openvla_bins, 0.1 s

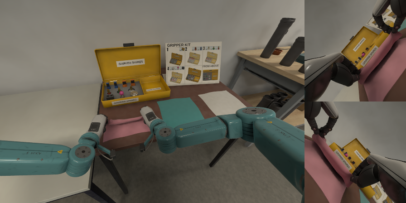R -37 76 588, -16 20 97, -39 -91 12, 0, tips 15 45 122, 17 56 125, 4 53 123. L -224 106 553, -15 19 97, 0 98 -20, 0, tips 13 -45 122, 21 -54 125, 3 -52 123. Base. Head -14 41. Camera 498, 0 -75 -66

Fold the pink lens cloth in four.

128 131 127 131 127 129 0 128 128 128 128 128 128 128 128 128 129 131 128 133 128 128 0 128 128 128 128 128 128 128 128 128 128 128 128 128 128
